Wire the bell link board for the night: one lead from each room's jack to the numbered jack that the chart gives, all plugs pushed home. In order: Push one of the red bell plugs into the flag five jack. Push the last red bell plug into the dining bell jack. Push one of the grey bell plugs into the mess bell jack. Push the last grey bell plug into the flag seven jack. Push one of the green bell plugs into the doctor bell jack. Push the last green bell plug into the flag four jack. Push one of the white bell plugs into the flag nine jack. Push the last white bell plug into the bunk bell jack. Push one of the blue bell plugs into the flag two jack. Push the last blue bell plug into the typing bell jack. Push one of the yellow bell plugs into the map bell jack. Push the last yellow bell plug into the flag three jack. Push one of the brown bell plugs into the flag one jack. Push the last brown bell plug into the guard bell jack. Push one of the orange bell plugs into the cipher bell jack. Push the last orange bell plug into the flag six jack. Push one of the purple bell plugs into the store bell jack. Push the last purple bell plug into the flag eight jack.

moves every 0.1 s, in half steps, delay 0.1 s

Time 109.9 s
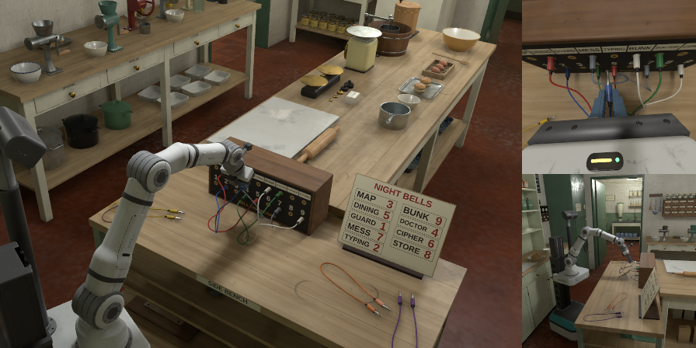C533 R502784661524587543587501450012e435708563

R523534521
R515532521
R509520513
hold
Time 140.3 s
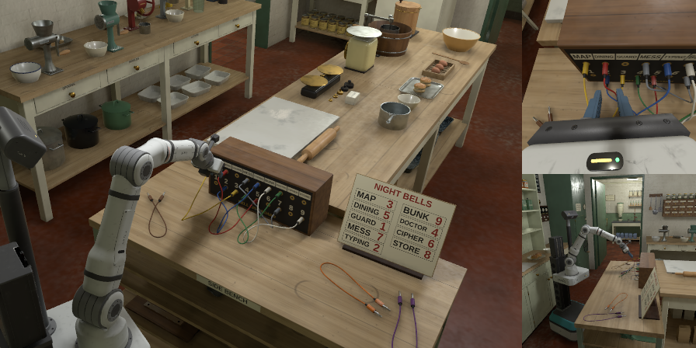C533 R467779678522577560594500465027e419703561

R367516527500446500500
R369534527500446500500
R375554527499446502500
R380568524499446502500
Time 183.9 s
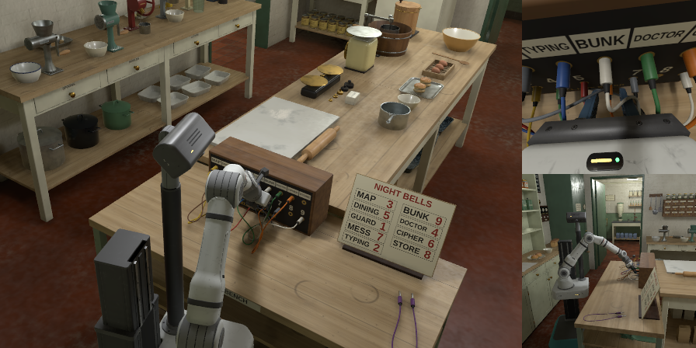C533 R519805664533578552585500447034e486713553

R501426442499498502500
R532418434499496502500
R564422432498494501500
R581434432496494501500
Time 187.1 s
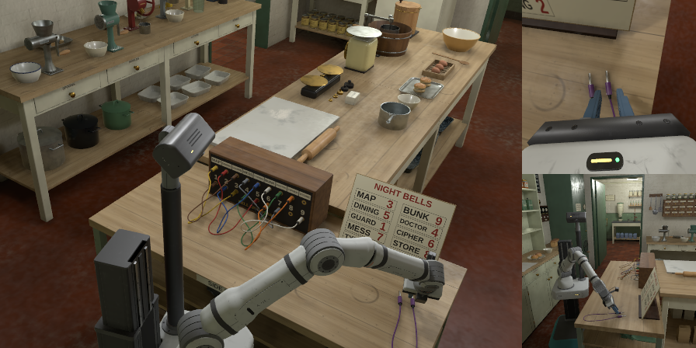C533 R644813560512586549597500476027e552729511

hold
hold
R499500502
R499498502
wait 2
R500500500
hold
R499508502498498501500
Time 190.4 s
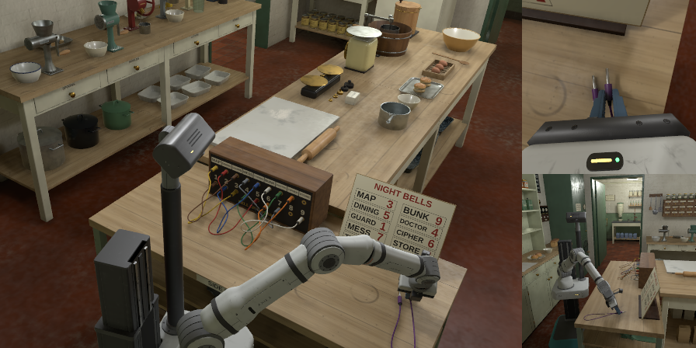C533 R638817567510590543597500477013e550728516

R408462564502508499500
R400464568502510501500
R400464570502510501500
R400464570502510501500
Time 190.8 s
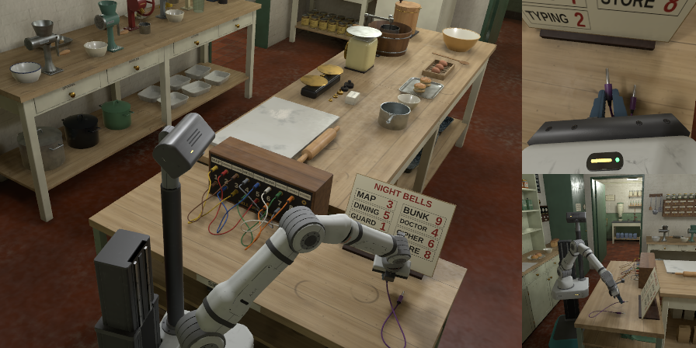C533 R618809582514589544595499470013e535715520

R400464570502510501500
R400464568502510501500
R400464568502508501500
R402464569502508501500
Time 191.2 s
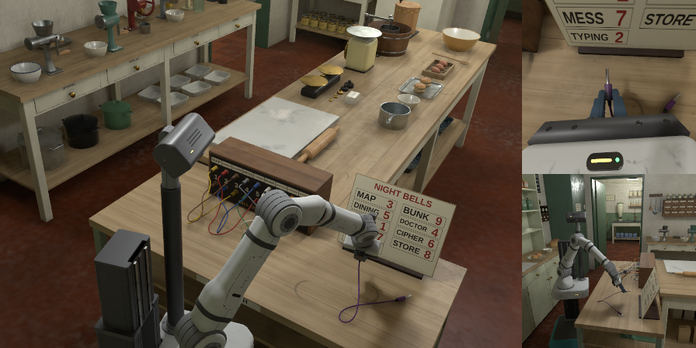C533 R597802596518588544593500463013e520706523

R402464571502510501500
R402464571502510501500
R400464568502510499500
R402464569502510499500
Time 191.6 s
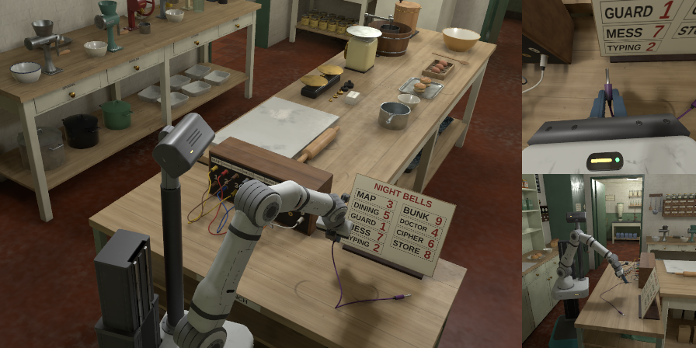C533 R576794611521587543590500456013e507702524

R402464571502510501500
R402464571502510501500
R405464567502510501500
R417472561502508501500
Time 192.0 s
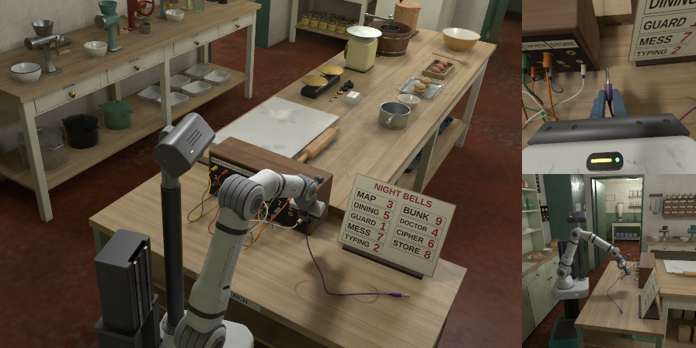C533 R555786626525587543586500450013e497700527

R434482553500506500500
R461502545500504500500
R487516538
R506528529
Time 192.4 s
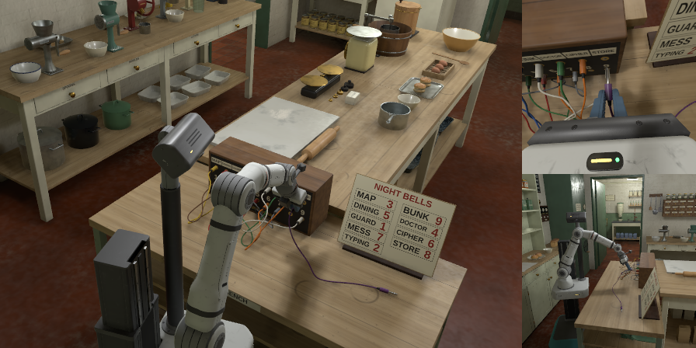C533 R546786636527587542585500447013e494701532

R512528522
R507518512
R503508505
hold
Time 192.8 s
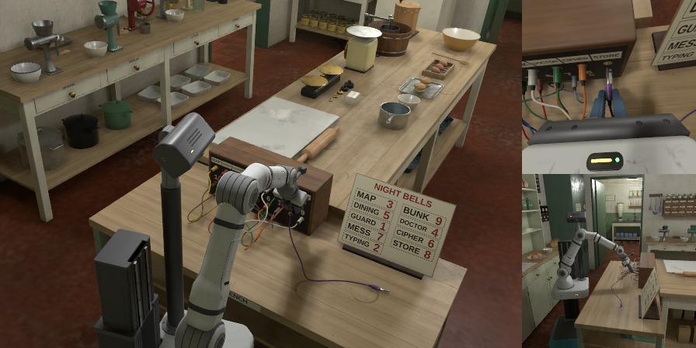C533 R548790639526587542585500447013e496704536

hold
R505500504
R510500509498500501500
R512502514
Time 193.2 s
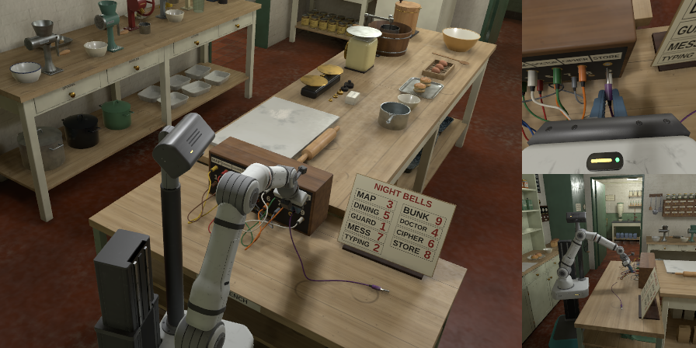C533 R549790640526587542585500447013e497704537

R512502516498500501500
R511500518
R512498522
R515498525
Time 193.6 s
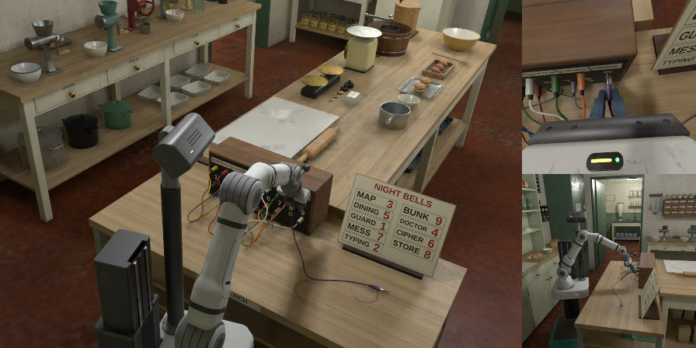C533 R551791643525588540585500447013e499707540

R519498529
R519500533
R523500536
R517500528
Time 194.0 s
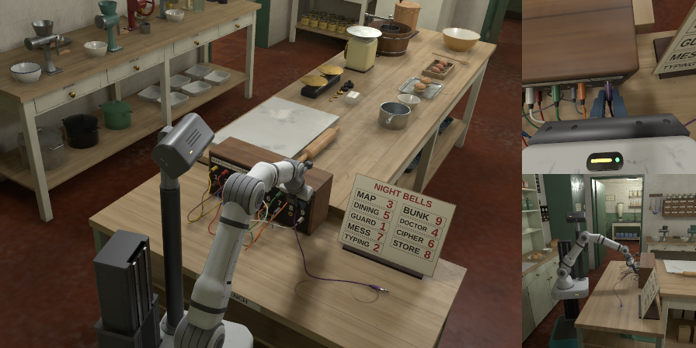C533 R554790647525589539585500447013e501710545

hold
hold
R505498510507500498514
R501498504
hold
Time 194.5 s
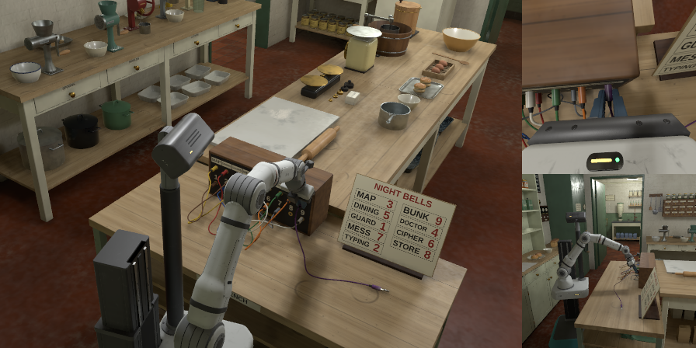C533 R554790647524589539585500447013e501710544

R498498499
R496480493
R490462484
R478456462
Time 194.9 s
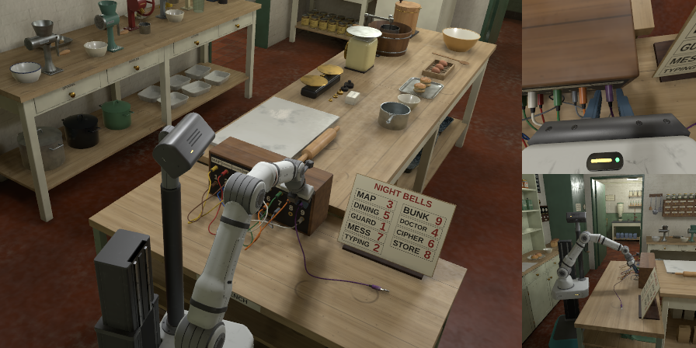C533 R553788647525588541585500447027e500708542

R474466440501504498500
R501488419501520498500
R540510408503538497500
R573528409504548495500
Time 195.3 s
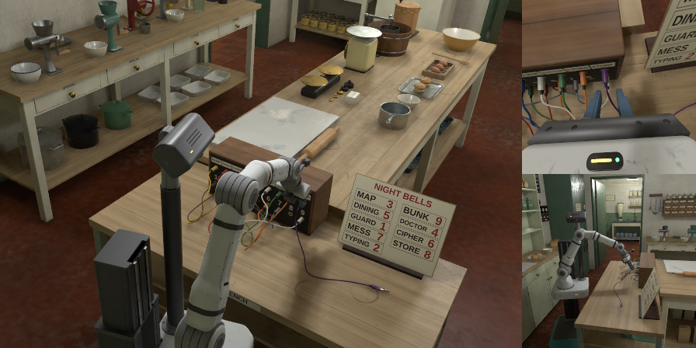C533 R552783633530587539579500439027e495701530

R588534416504552495500
R594536424504554495500
R596538424504556493500
R594536422502556492500
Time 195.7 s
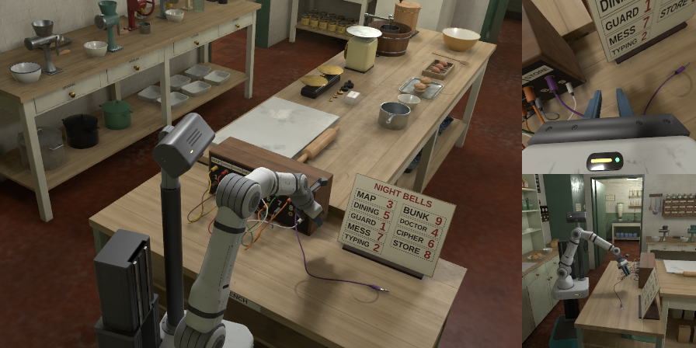C533 R570790616546584528552500414027e499701528

R594536422500556492500
R596536424500556492500
R596536424501554490500
R596536424499554489500
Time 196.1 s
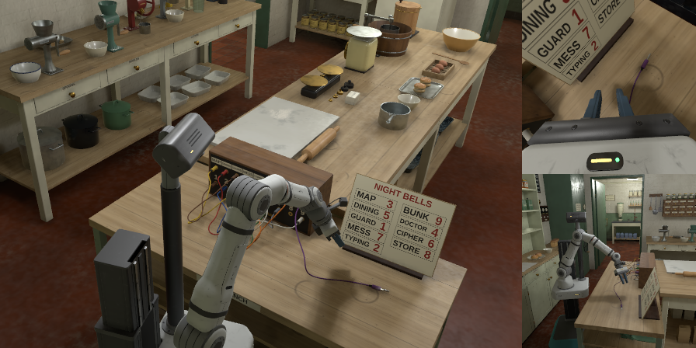C533 R590797600558581508514500401027e507705531

R594536424498554491500
R586540430498550491500
R572546440498544493500
R544550463497528495500
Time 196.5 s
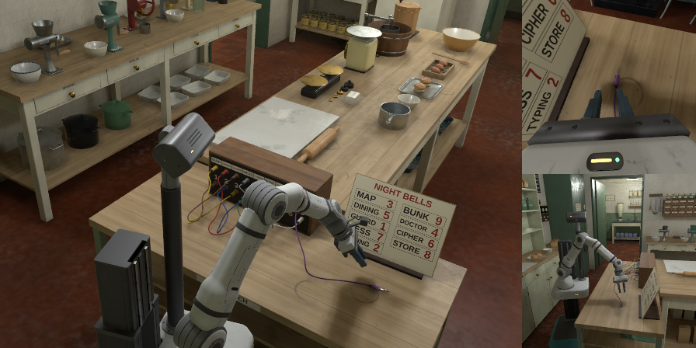C533 R608805584562578486478500403027e519712536

R519548485
R503528497
R500510500
R500502500500500500500
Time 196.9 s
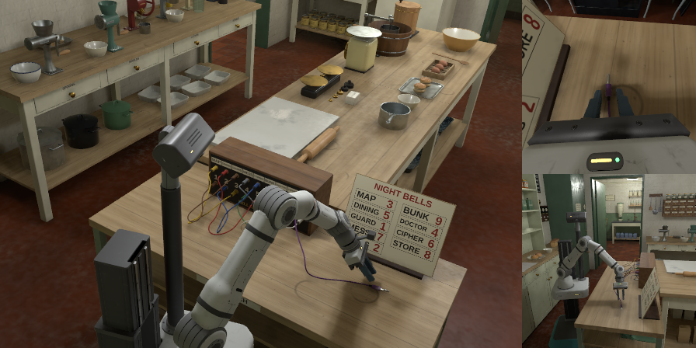C533 R612813581561577480469500405027e522716538

R500500500
R502502501
R507512498500504500500
R512526495500506500500
R514534496500506500500
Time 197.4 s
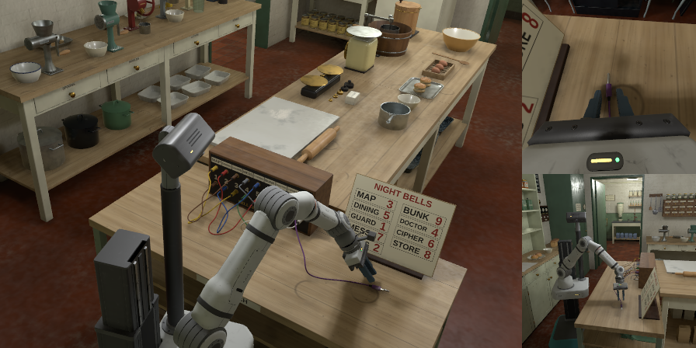C533 R613815581561577479468500405027e524718539

R511536497500506500500
R509532498
R507528498
R502520499
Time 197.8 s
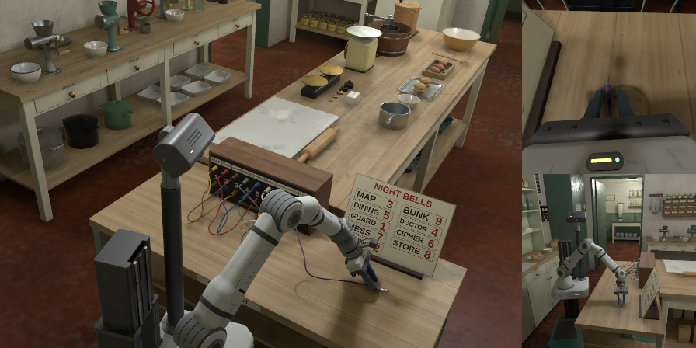C533 R616822580560577477464500407027e528722542

R500512500
hold
R499504502
hold
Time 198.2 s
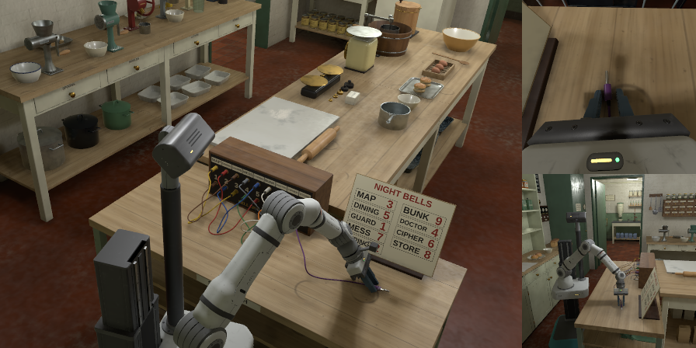C533 R616824580560576477465500406027e528722542

hold
R500502500
R500500500500500500474
hold
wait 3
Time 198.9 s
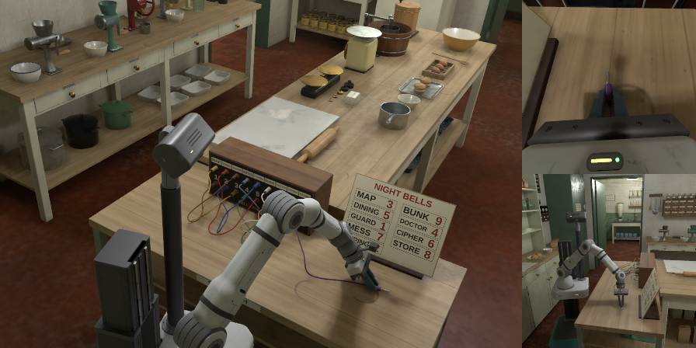C533 R616824580560576477464500407013e528722542

hold
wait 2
R498480501
R492460506500496500500
R471448519500486500500
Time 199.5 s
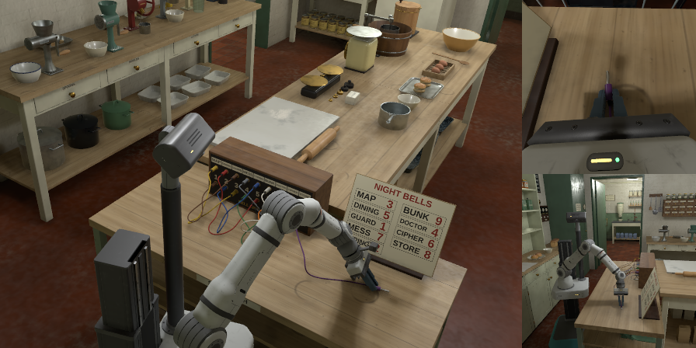C533 R616822580560576477465500406013e526720541

R448452533500474500500
R425452548500462500500
R409450558499456502500
R402448562499452502500
